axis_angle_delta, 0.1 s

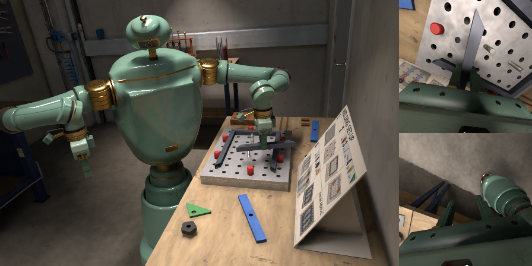R 366 -355 172, 0 0 -100, -100 1 0, 50. L 459 273 112, -1 1 -100, -91 41 1, 20. Base. Camera 1335 -329 674, -84 33 -42, 41 91 -10

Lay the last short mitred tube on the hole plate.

right position: -0.1 -0.3 -0.1; rotation: -0.51 -0.85 -0.08 0.4
left position: 0.7 -6.3 0.5; rotation: -0.03 -0.04 -1.00 10.7; gripper: 1.0
base: 0.0 0.0 0.0
